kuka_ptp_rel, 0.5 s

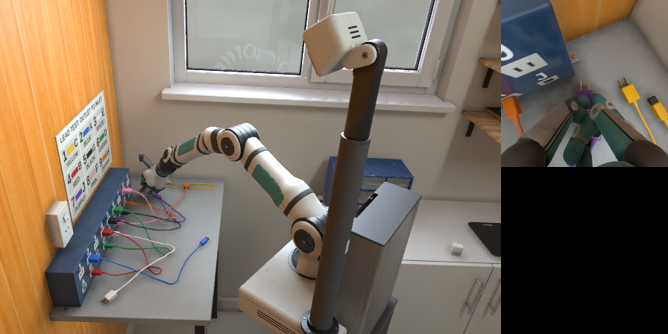R joints 9 59 66 -143 -23 -87, 886 -69 35, 61 14 -78, -49 -71 -51, 19, tips 0 24 107, -23 9 81, 15 11 146, 4 -9 128, -16 -5 145. Torso joints 672. Base. Camera -285 824 944, 51 -71 -48, -80 -60 5

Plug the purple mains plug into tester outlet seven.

PTP_REL {A1 2.45, A2 -17.13, A3 17.74, A4 7.97, A5 -4.86, A6 -16.01}
GRIP(3.5)
